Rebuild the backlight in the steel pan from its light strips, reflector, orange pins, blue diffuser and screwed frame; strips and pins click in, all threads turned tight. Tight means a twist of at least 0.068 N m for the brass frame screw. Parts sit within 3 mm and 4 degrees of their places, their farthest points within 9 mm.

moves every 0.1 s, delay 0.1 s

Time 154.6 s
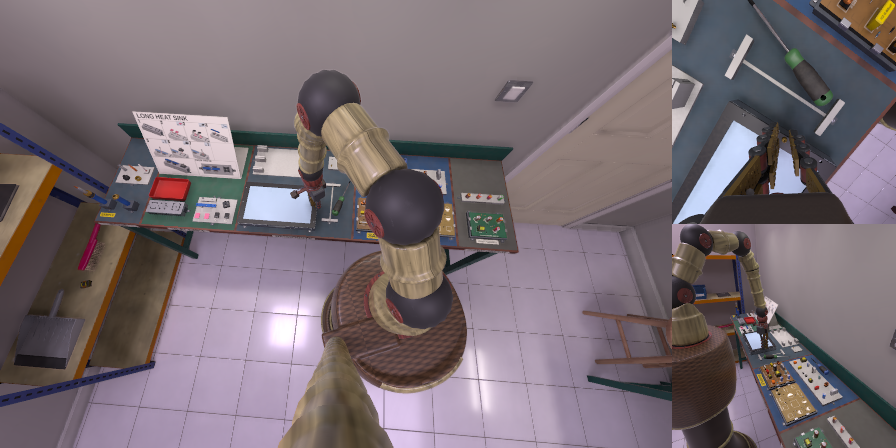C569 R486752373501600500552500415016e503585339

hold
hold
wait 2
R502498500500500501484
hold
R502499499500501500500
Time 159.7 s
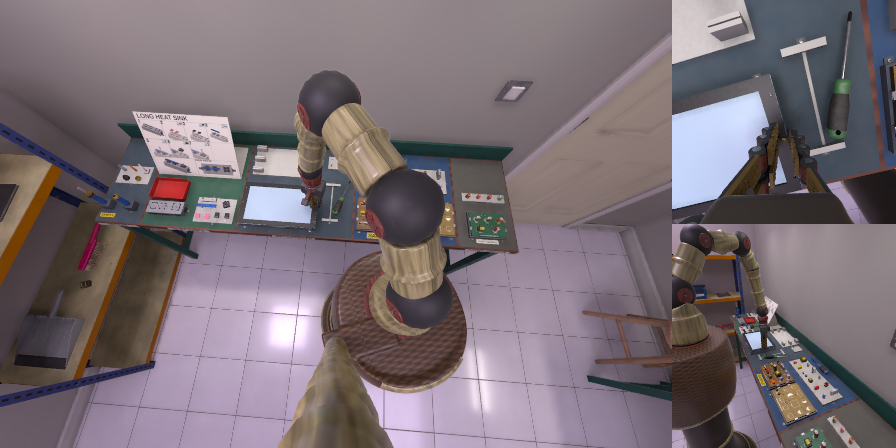C569 R485752373500600500595500470016e504585339

hold
R501500499
R501501499501499500500
hold
R501498499500500500500
hold
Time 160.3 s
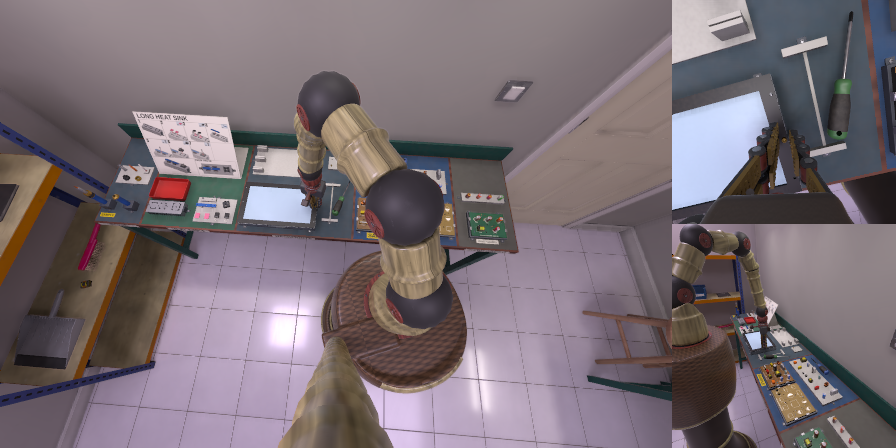C569 R485752373500600501595500470016e503585339

hold
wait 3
R501499500500501500484
hold
hold
hold
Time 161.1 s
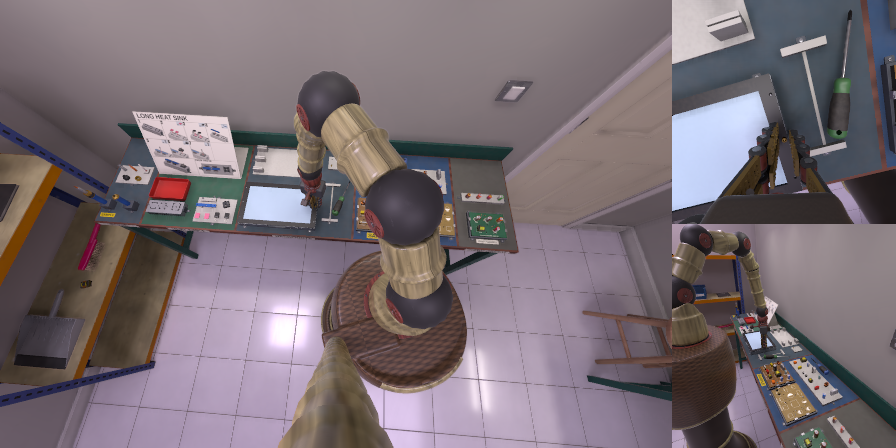C569 R485752373500600500595500469016e503585339

hold
R502498499500503500500
R502498498500515501500
R502498498500527501500
R502498498500533500500
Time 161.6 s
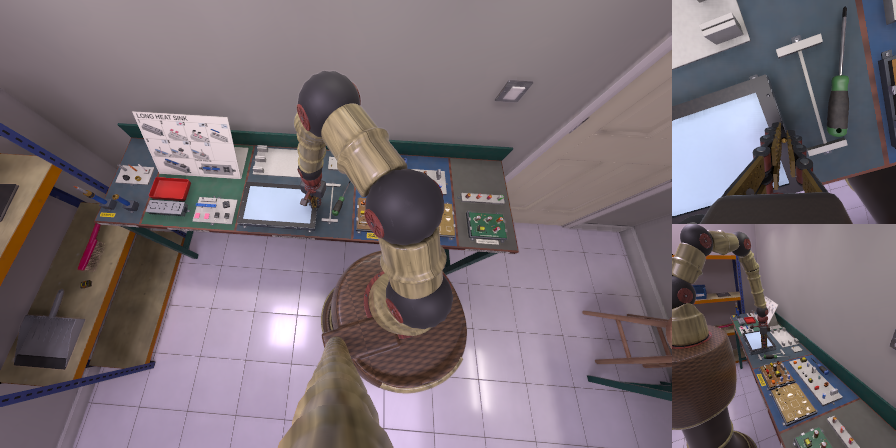C569 R485752373500600500589500455008e504585339

R502498498500535500500
R502498498500536500500
R502498498500533500500
R502498499500521500500
hold
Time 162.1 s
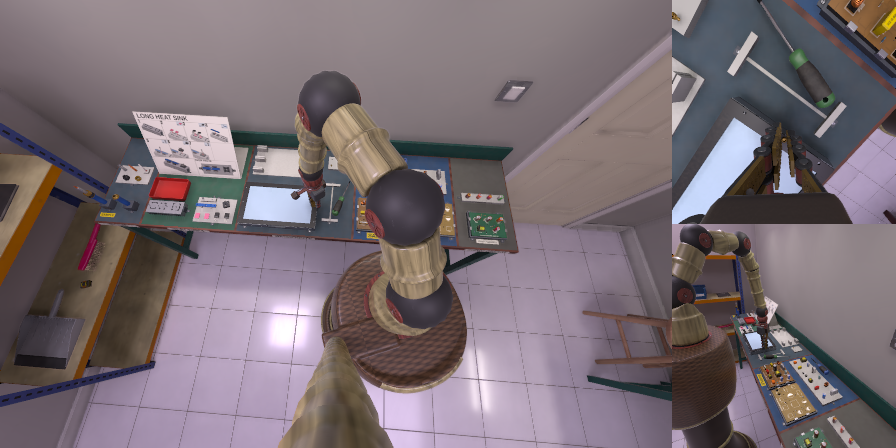C569 R486752372500600500548500412007e504585339

hold
hold
R501497499500501500510
R501497499500501500509
hold
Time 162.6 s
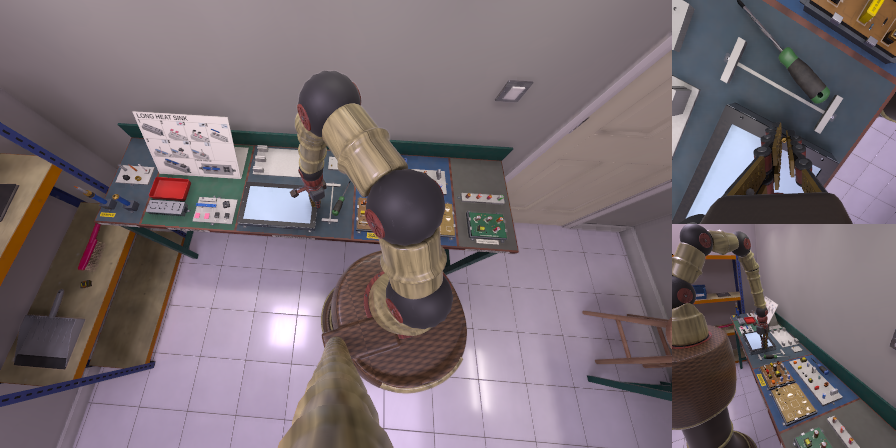C569 R486752372501600500545500411007e504585339

hold
hold
R502498499
hold
hold
hold
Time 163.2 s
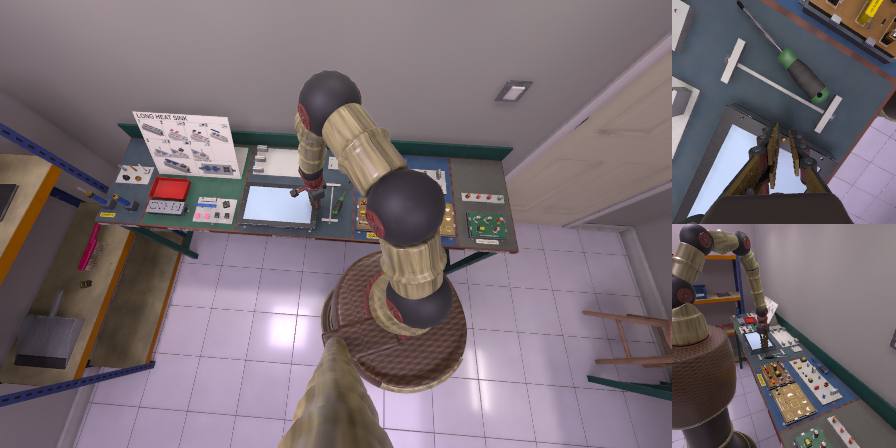C569 R486752372501600500545500411016e504584339

R501487500500498500500
R501477502500495500500
R502477507501487501500
R505484510500479500500
R506490515500471500500
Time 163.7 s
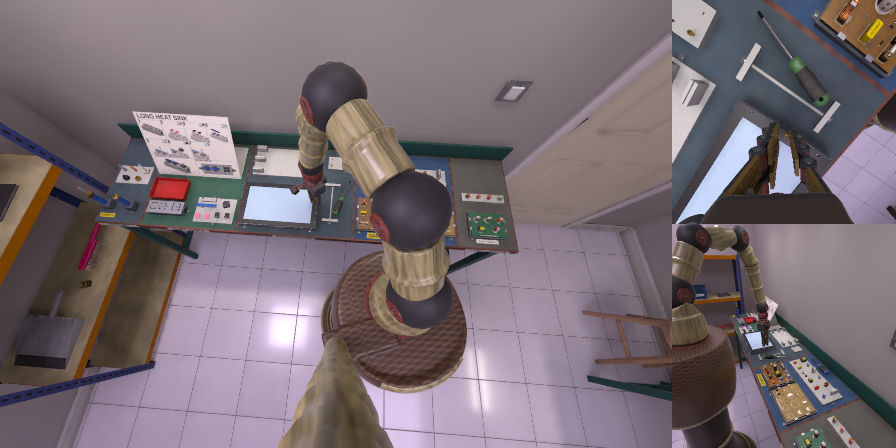C569 R487744375500600500561500420016e506578338

R505494519500465500500
R506497519500462500500
R506496520500461500500
R507495520500461500500
R507495520501461500500
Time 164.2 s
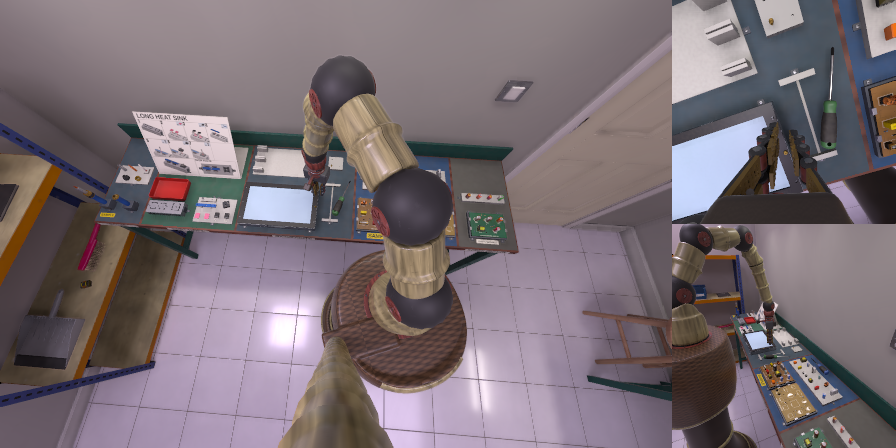C569 R489742386500600500598500478016e510580341

R507497520501461500500
R507497523500461500500
R508498526500461500500
R508499527501461500500
R509500529501461500500
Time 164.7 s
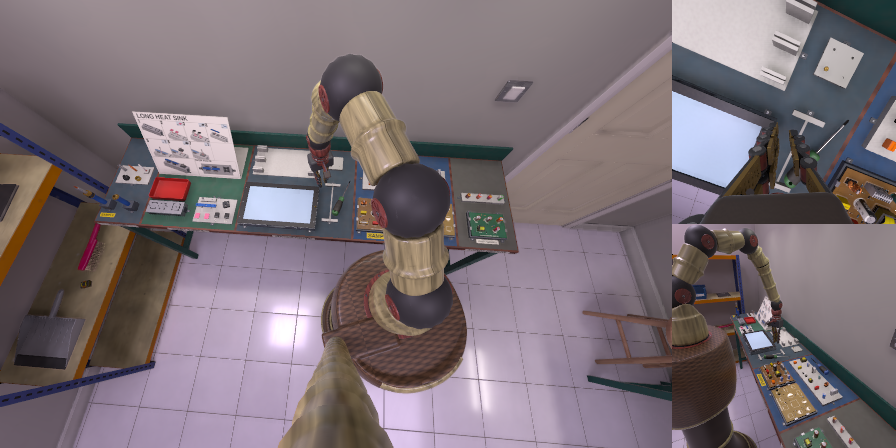C569 R493742399499600500587501549016e514583346

R509501532501461500500
R510503537501461500500
R511505541501461500500
R511505542501463500500
R510506538501466500500
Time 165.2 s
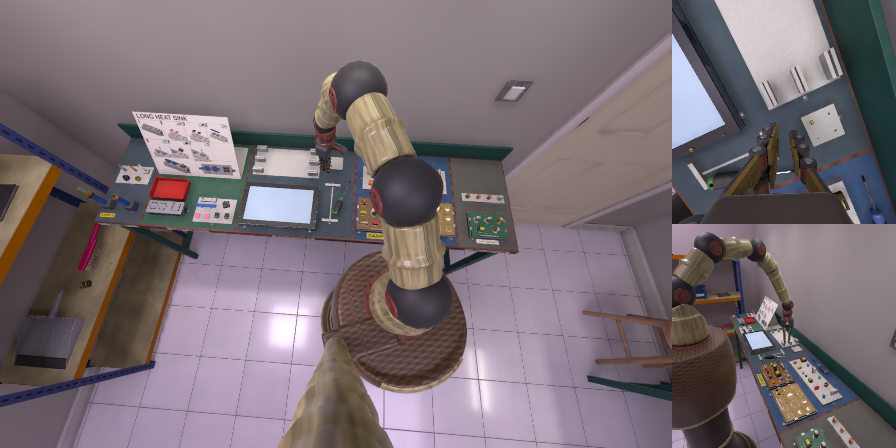C569 R498745419499600499533501594016e518594355

R508509527501476500500
R505511514501486500500
R502506505501494500500
R501500501501498500500
hold
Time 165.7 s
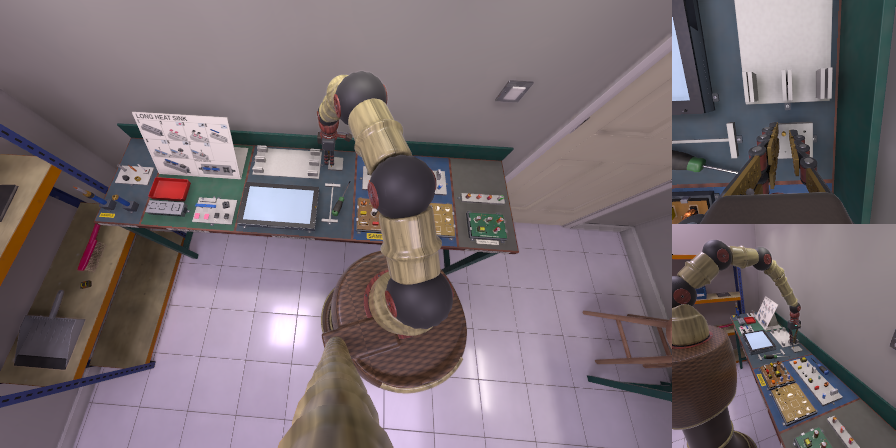C569 R500749427500600499508501600016e519601359

R501499498
hold
hold
R502507499
R502514499
R502517498
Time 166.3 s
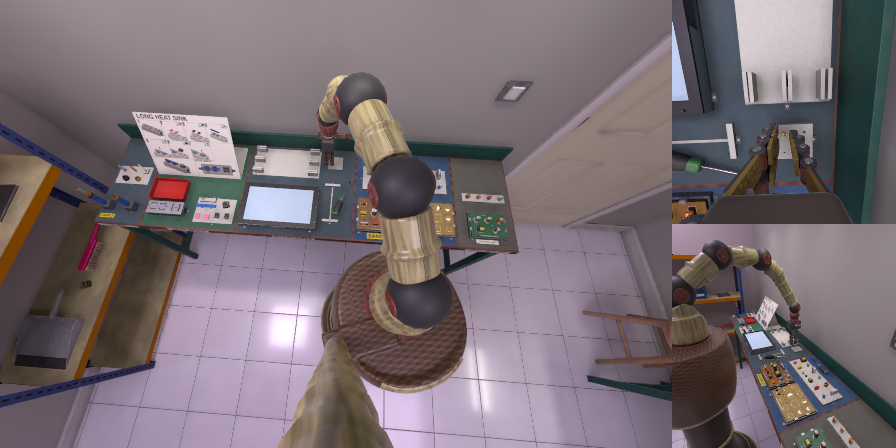C569 R500752427500600499508501600016e519604360

R501512500501500500484
R501507498
R501500499
hold
hold
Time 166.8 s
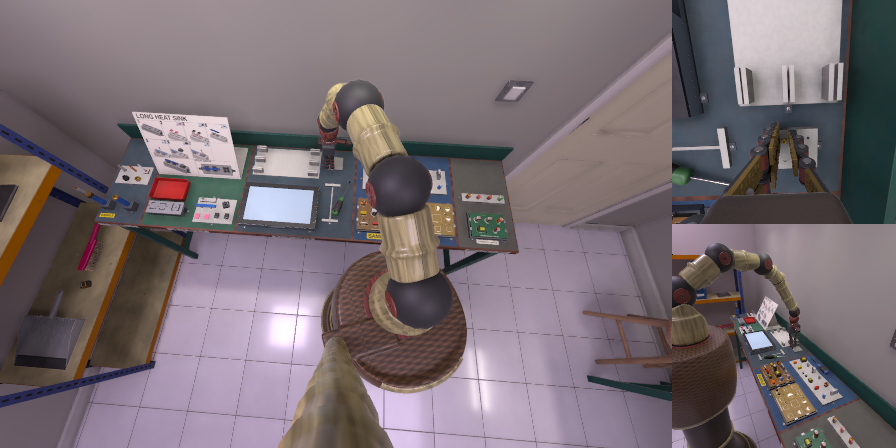C569 R500757427500600500508500600008e519607360

hold
hold
hold
hold
hold
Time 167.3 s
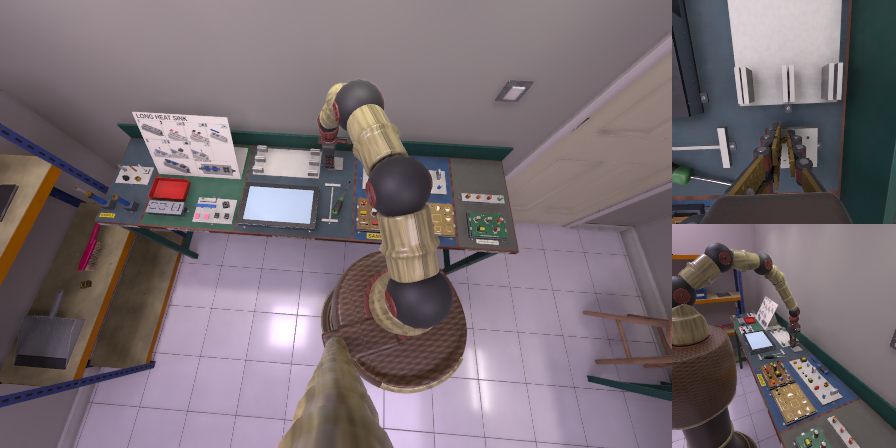C569 R500757427500600500508500600007e519607360

R501496499
R501487498
R500478495500498500500
R497475482500492500500
R494478467500485500500
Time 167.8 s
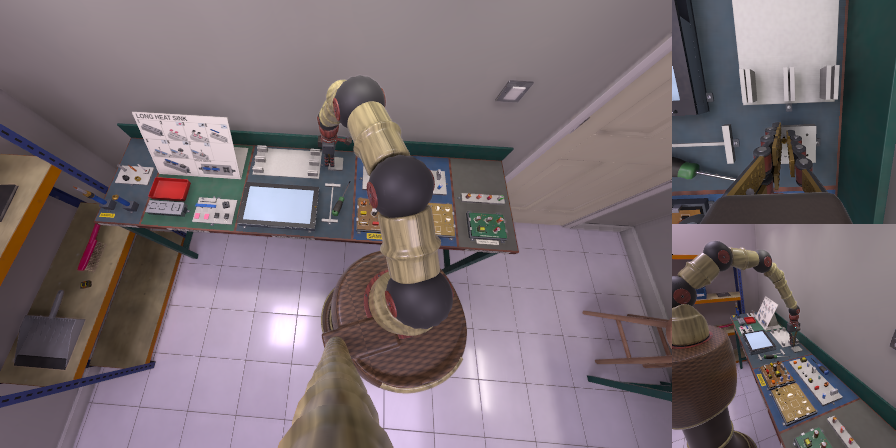C569 R500751425500600500505500600007e519599357

R490482457500480500500
R486484454499477500500
R478487457499475500500
R470490463499473500500
R461494471499472500500
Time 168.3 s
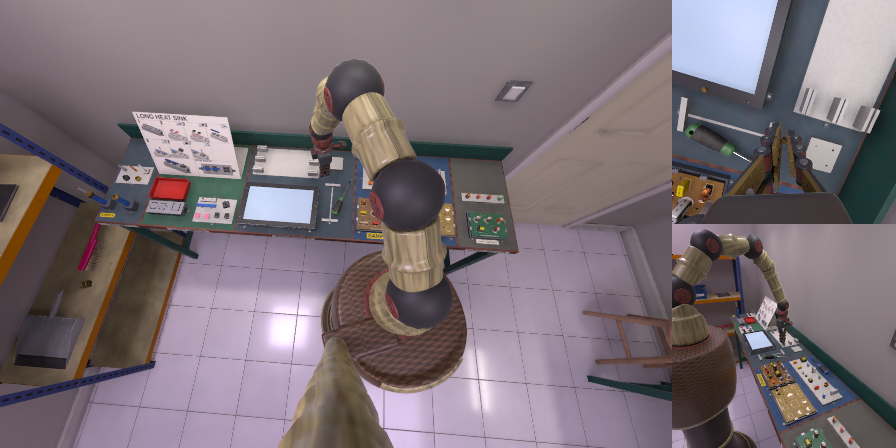C569 R491743404500600501465499594007e511586347

R456497478499472500500
R453498483499472500500
R453498484500473500500
R453497484500473501500
R453497484500473501500
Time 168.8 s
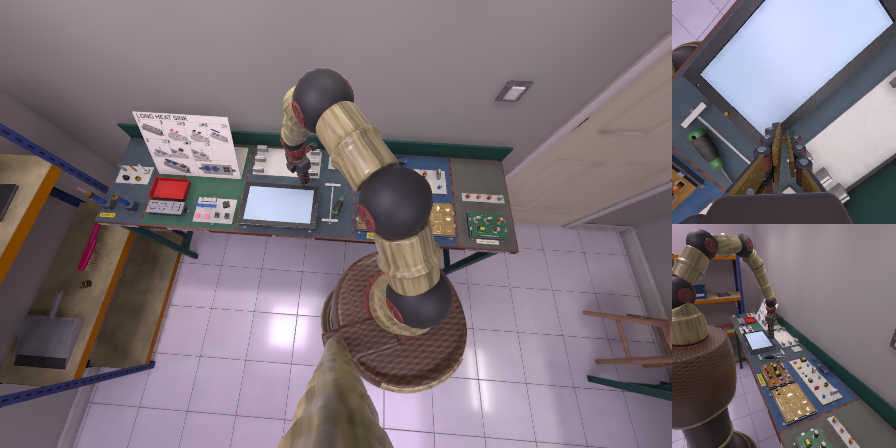C569 R466742394501600500423501564007e497587340

R452497485500473501500
R453498484500473501500
R453499485500473501500
R453498485500474501500
R452498484500474501500
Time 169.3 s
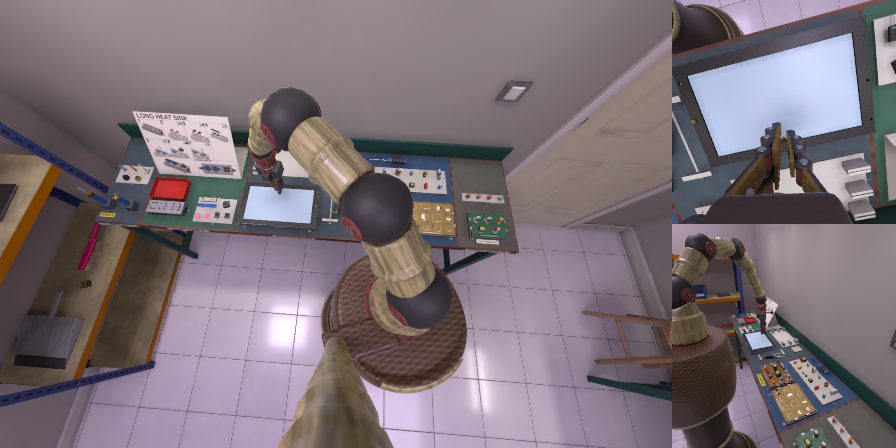C569 R440742386501600500402501517007e483592334

R452497484500473501500
R453497484500473501500
R454498485500474501500
R458502486500476501500
R465506488500479501500
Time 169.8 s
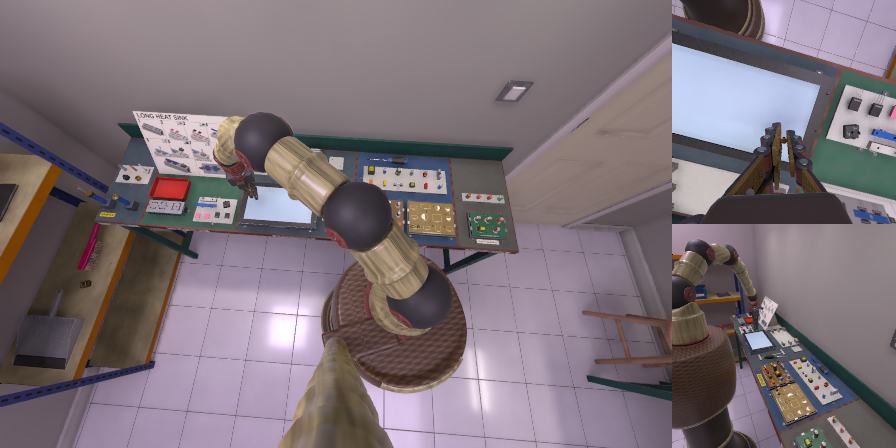C569 R414742379501600500405501468007e470600328

R479512492500487501500
R491513496500495501500
R500509499500499501500
hold
R502498499
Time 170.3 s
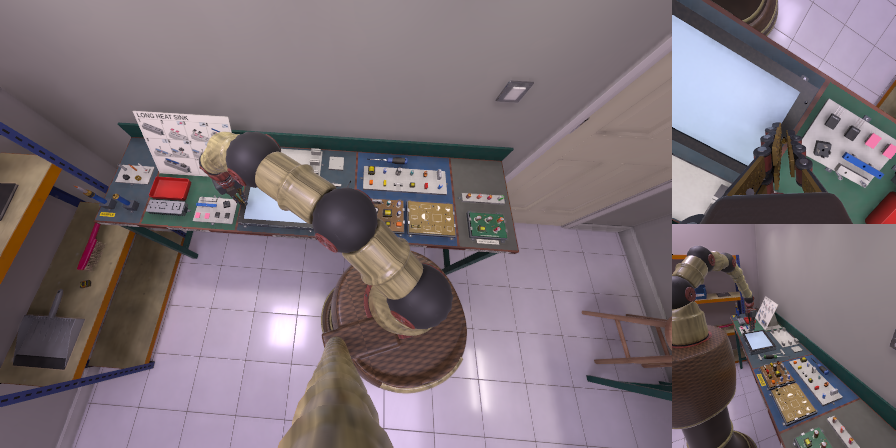C569 R406748376500600500412500453007e467607327

R501498498500500500500
R501499499
R501500501500497500500
R501501502500494500500
R501500502500493500500
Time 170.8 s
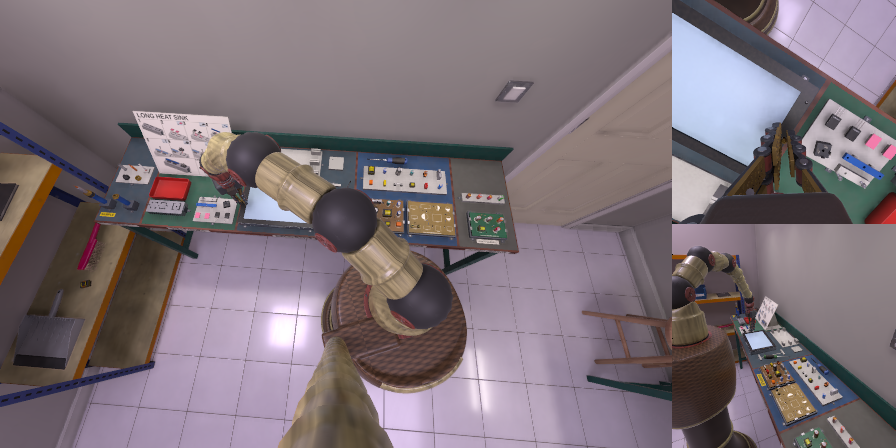C569 R406748377500600500413500450007e467608327

R501500502500494500500
R501501501500496501500
R501503499
R502503498
R502503498
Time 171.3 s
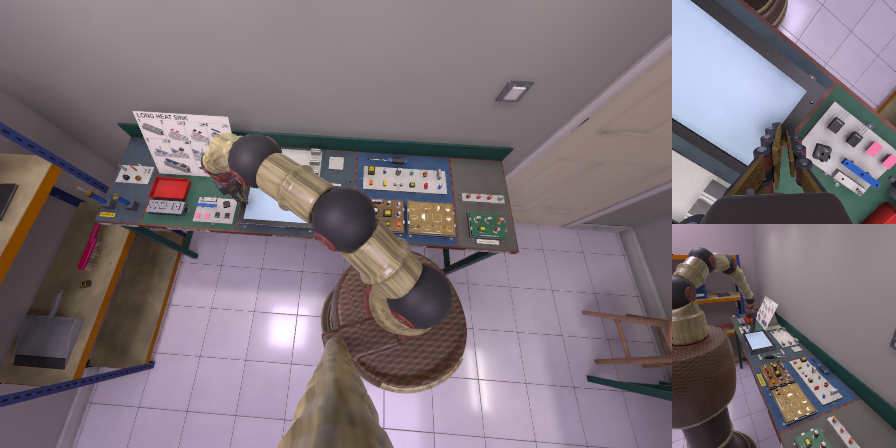C569 R405750377500600499418500443007e467610328

R502503498
R502503498
R501502499
hold
hold
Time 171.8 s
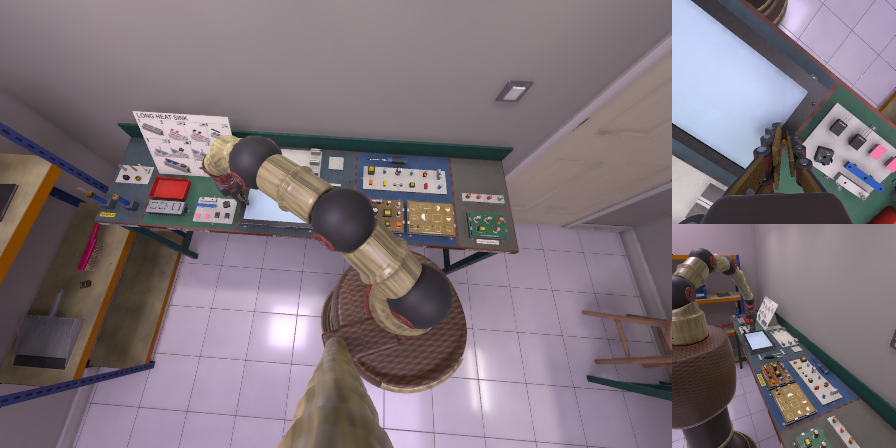C569 R405752377500600500417500443007e466611328

R500501498500524500500
R499500498500548500500
R498500498499558500500
R498500499499559500500
R498500500500559500500
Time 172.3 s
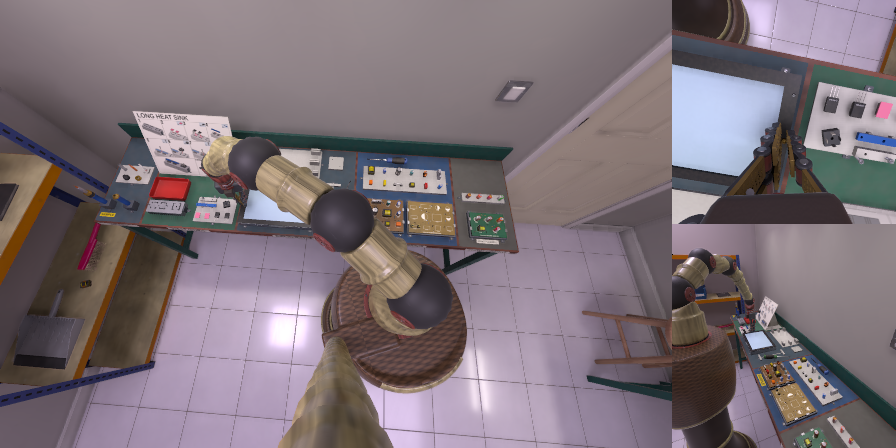C569 R404752377500600500400500507007e465612328

R499500500500559500500
R499500501499559501500
R500500501500559501500
R501500502500560500500
R501500502499560500500
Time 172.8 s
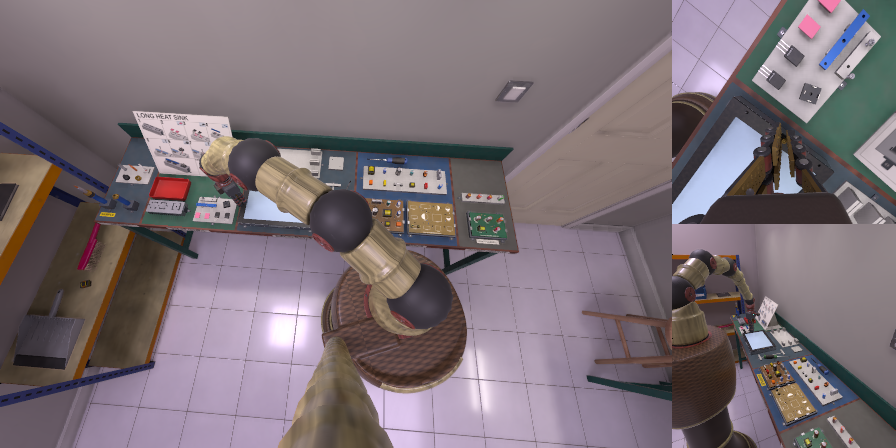C569 R403752378500600500460500592007e465613328

R502500502500559500500
R503500501500559500500
R504500501500559501500
R504500501500560501500
R505500500500560500500
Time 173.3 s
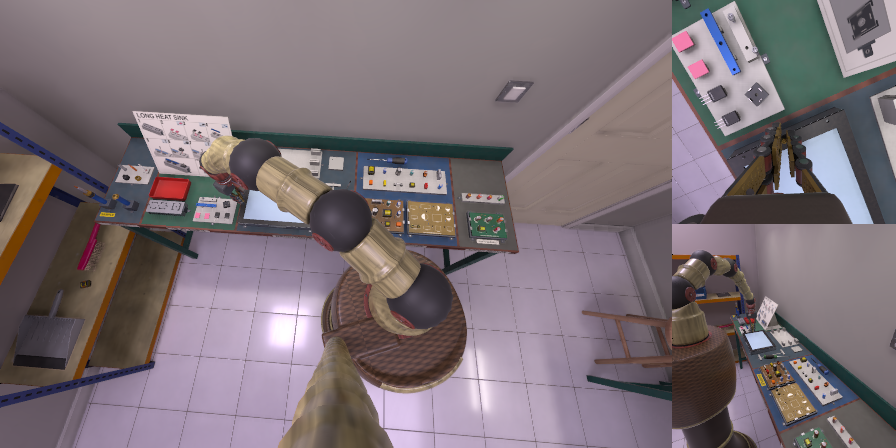C569 R403752380500600500563500577007e466613328

R505500499500559500500
R505500499499559500500
R505500498499559500500
R505500497500559500500
R505500496500560500500
